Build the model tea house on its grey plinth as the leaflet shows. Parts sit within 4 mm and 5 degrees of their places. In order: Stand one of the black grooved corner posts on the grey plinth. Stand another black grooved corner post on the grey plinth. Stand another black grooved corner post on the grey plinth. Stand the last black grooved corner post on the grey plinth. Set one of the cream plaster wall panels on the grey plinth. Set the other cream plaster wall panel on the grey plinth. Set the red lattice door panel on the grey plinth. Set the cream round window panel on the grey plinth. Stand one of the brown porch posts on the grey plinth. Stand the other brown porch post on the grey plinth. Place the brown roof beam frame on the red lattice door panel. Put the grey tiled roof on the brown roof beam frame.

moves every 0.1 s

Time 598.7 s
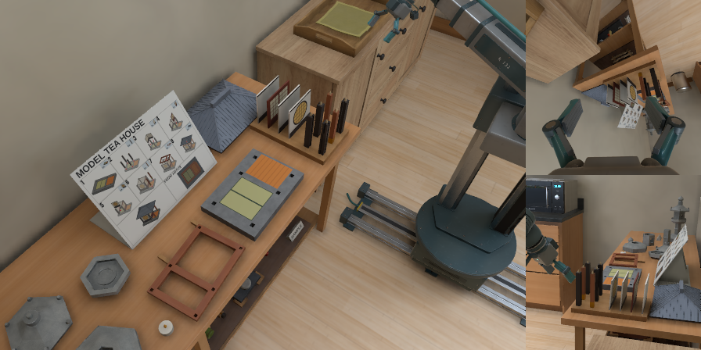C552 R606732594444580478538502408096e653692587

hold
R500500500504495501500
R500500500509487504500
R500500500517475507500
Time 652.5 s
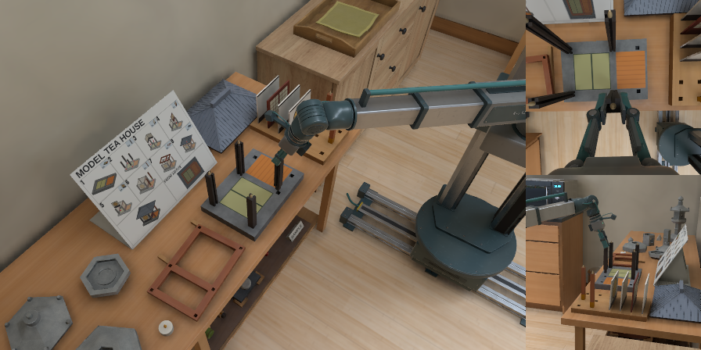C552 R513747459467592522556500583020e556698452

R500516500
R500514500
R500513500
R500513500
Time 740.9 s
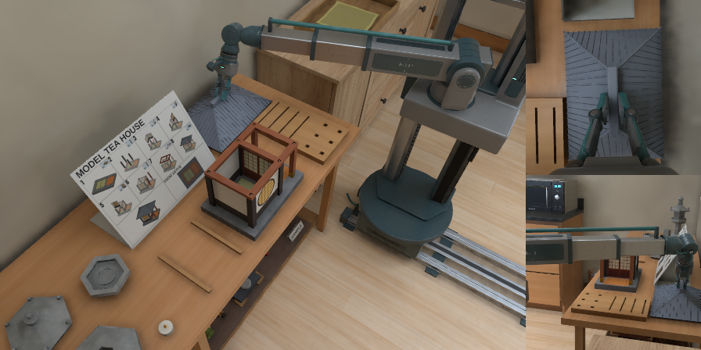C552 R463772558476590465417500556016e501720573

R500487500
R500473500
R500461500
R500450501
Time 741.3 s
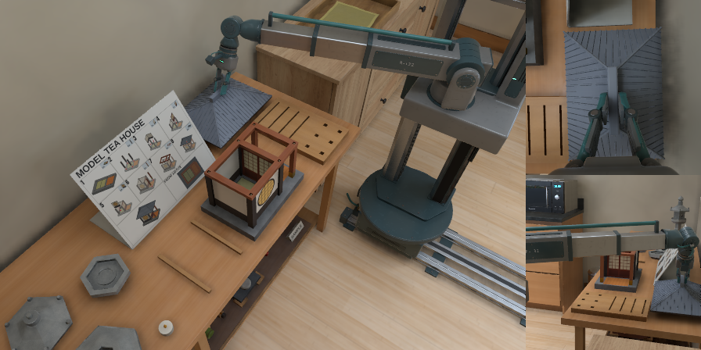C552 R463763558476591465417500556016e501715573

R500444501
R501441500
R502441499
R505442496
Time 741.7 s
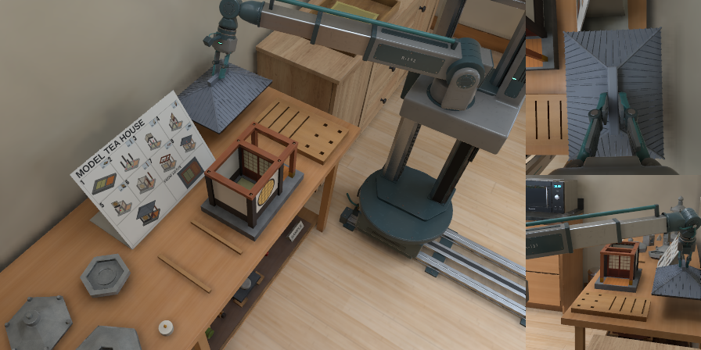C552 R463744558476591465417500556016e500699573

R508443494
R514445489500500500500
R520448485
R527454479
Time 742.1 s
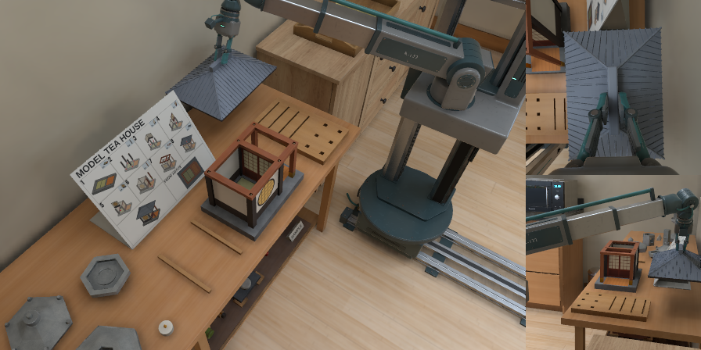C552 R467727554476591465417500556016e504683570

R533461475
R538471471
R542480467
R544488466
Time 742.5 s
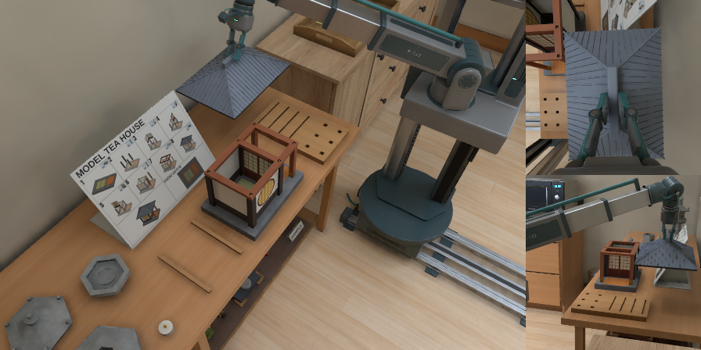C552 R480717545476591465417500556016e515674562

R545494464
R543498462
R541499459
R536499456
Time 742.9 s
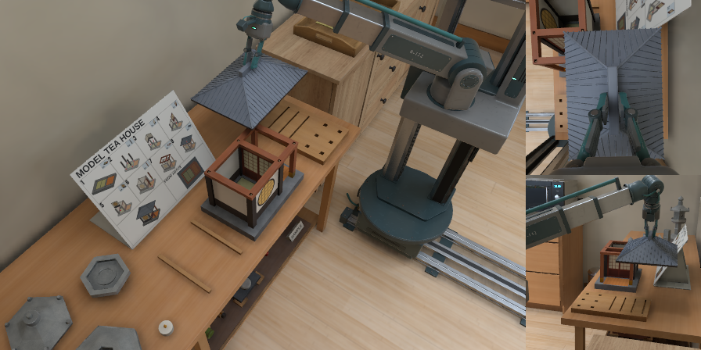C552 R494717532476591465417500556016e529674551

R532500453
R526500449
R520500446
R513500445
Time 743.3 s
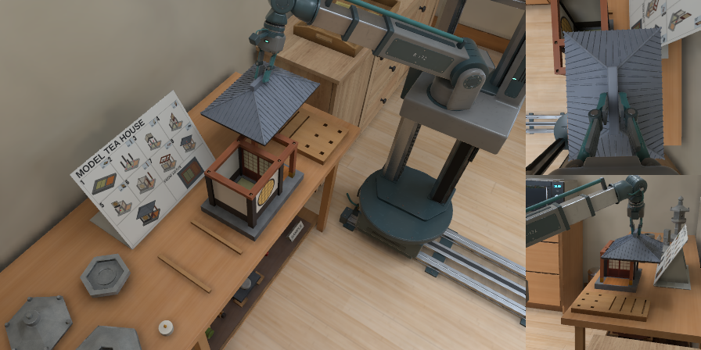C552 R502717515476591465417500556016e538674537

R507500444
R502500443
R497499443
R493499443
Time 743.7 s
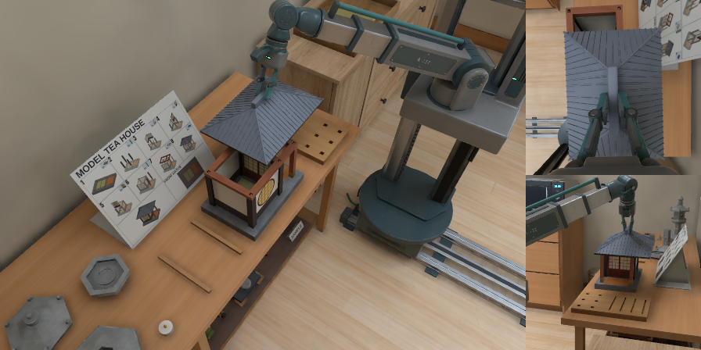C552 R502718496476591465417500556016e539675521

R489499444
R488500444
R486500445
R487500446
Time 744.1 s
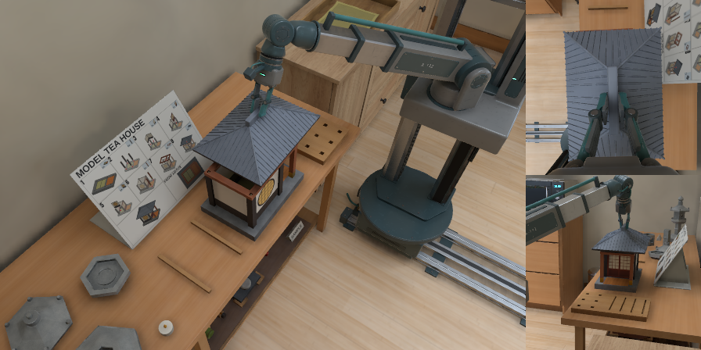C552 R498718477476591465417500556016e535675505

R488499450
R491499460
R494499472
R497499485
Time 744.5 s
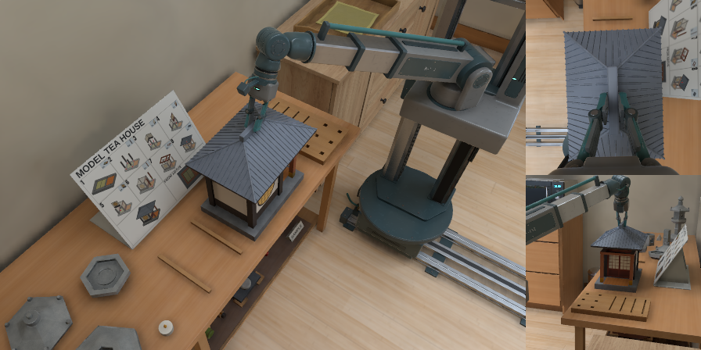C552 R494718464476591465417500556016e530675492

hold
R500498499
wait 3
R500503500
R500508500
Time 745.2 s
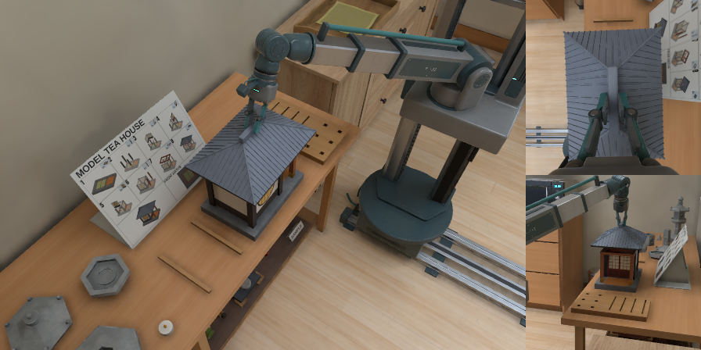C552 R494718463476591465417500556016e530675491

R500512500
R500514501
R501513501
R500512501
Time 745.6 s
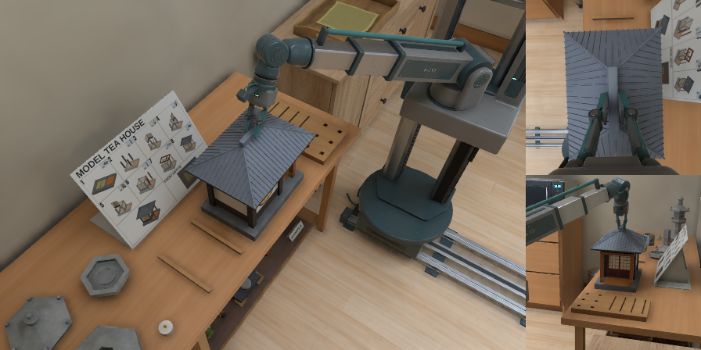C552 R494723463476591465417500556016e530679491

R500510500
R500508500
hold
R501502501
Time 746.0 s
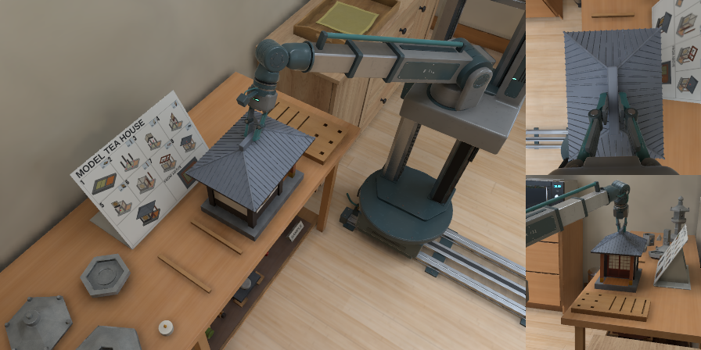C552 R494726463476590465417500556016e530682491

R501500501
hold
hold
R500501500500499500524
hold
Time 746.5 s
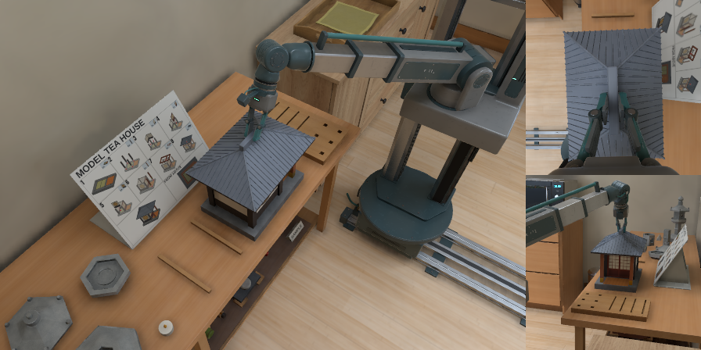C552 R494726463476590465417500556017e530682491

hold
hold
hold
hold
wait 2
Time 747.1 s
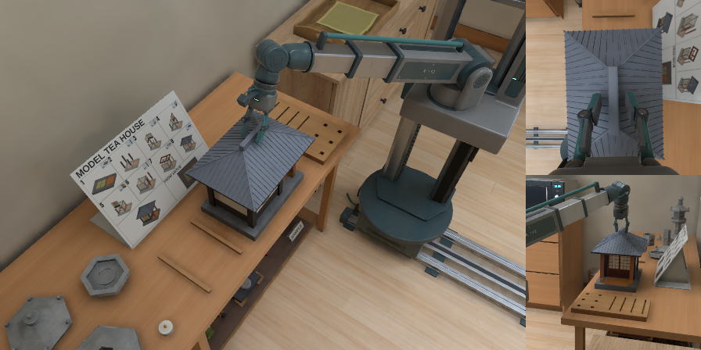C552 R494726463476590464417500555040e530682491

R500494500
R500486500
R501472500
R504461502
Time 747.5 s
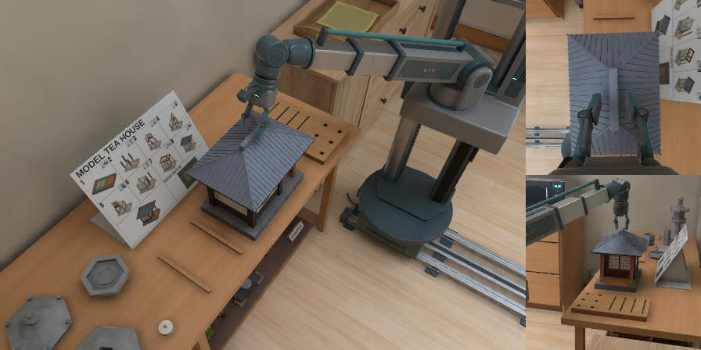C552 R494721464476590464417500555040e530679491

R515455507
R530456513
R545463520
R556472524
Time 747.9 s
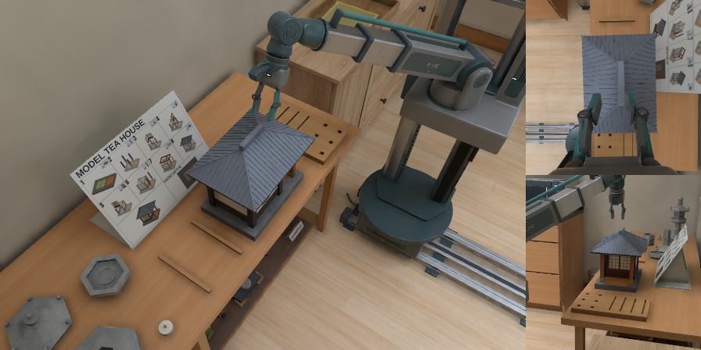C552 R504707468476590464417500555040e537666494

R558482525
R555489524
R543493518
R530496513
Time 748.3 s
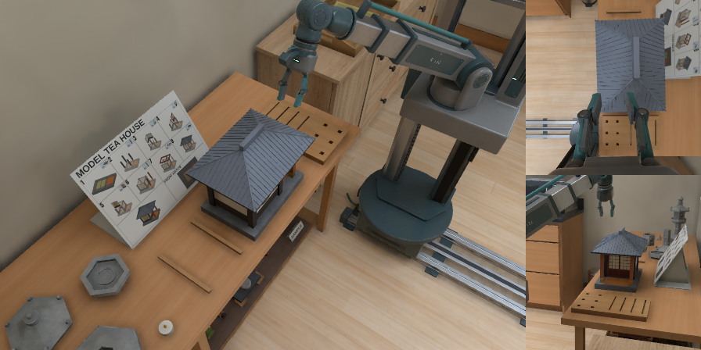C552 R521703475476590464417500556040e555663501

hold
R506499503
hold
hold
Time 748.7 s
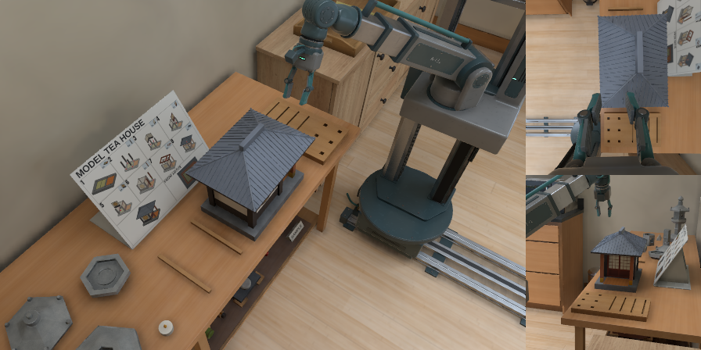C552 R524703476476590464417500555040e559663503

hold
hold
hold
hold
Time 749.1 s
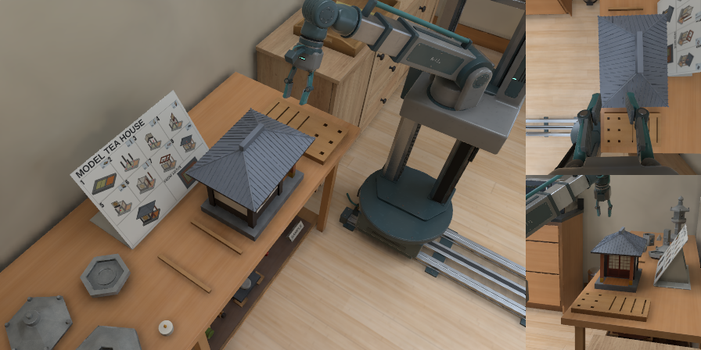C552 R524703476476590464417500555040e558663503

hold
hold
